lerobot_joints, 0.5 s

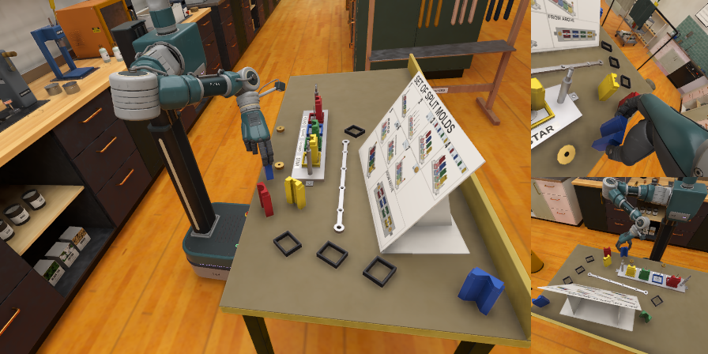R joints 115 65 -126 131 61 -98 131, 424 -293 953, 0 0 -100, 42 -91 0, 49, tips 15 14 124, 24 78 126, 6 78 125, -10 41 57, -22 41 51. Torso joints 685. Base. Camera 674 -1013 1481, -27 73 -62, 96 23 -14
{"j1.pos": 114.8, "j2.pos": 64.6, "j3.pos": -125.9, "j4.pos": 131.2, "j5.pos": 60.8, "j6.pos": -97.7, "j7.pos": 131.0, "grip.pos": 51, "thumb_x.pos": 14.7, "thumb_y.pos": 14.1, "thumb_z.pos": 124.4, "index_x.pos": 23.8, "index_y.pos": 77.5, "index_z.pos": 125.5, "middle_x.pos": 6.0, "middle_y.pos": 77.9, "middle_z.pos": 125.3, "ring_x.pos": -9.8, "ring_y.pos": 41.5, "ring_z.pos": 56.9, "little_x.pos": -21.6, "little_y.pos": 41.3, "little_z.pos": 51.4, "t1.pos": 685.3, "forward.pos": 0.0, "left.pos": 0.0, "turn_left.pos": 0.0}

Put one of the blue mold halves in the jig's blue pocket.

{"j1.pos": 117.7, "j2.pos": 60.1, "j3.pos": -121.9, "j4.pos": 134.7, "j5.pos": 58.8, "j6.pos": -87.7, "j7.pos": 111.4, "grip.pos": 35, "thumb_x.pos": 15.8, "thumb_y.pos": 36.3, "thumb_z.pos": 120.4, "index_x.pos": 22.9, "index_y.pos": 64.6, "index_z.pos": 123.5, "middle_x.pos": 5.6, "middle_y.pos": 68.0, "middle_z.pos": 123.0, "ring_x.pos": -10.6, "ring_y.pos": 42.2, "ring_z.pos": 56.5, "little_x.pos": -21.3, "little_y.pos": 41.3, "little_z.pos": 51.1, "t1.pos": 686.0, "forward.pos": 0.0, "left.pos": -0.1, "turn_left.pos": 0.0}
